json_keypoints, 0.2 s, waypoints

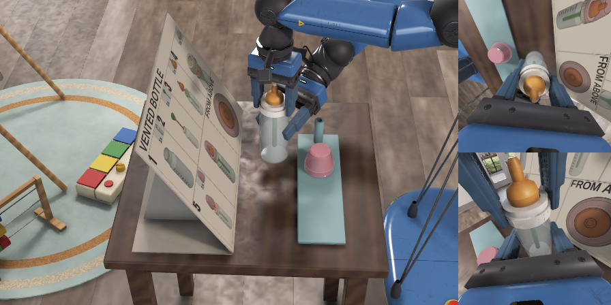R 529 70 81, 58 74 -34, 79 -61 0, 60. L 531 73 140, 0 0 -100, 93 -36 0, 59. Camera 505 1159 1011, 8 -73 -68, -100 -8 -4
{"right": {"points": [460.3, -18.8, 122.1, 497.6, 95.0, 81.0, 561.2, 45.8, 81.2]}, "left": {"points": [530.5, 72.9, 260.5, 567.8, 58.4, 140.6, 493.9, 87.1, 140.4]}}

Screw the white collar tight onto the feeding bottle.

{"right": {"points": [461.2, -18.7, 122.7, 502.1, 92.1, 81.3, 558.2, 48.8, 81.5]}, "left": {"points": [529.6, 73.1, 260.3, 553.3, 47.0, 140.5, 506.4, 98.7, 140.2]}}
